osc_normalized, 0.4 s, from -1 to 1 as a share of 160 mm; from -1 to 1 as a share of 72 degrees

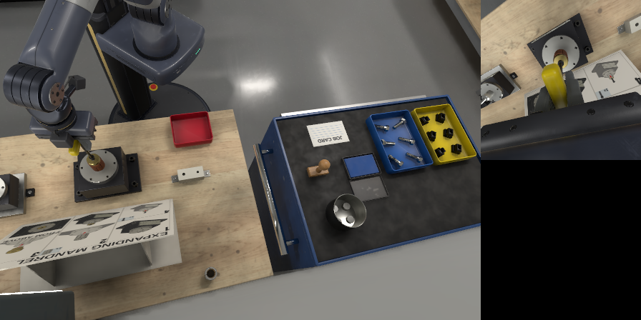R 229 -474 244, 0 0 -100, 83 55 0, 17. Base. Camera 631 -583 936, -9 39 -92, 84 52 14

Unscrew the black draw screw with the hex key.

[-0.002, 0.001, 0.001, -0.004, -0.002, 0.633, 0.99, 0.000, 0.000, 0.000]
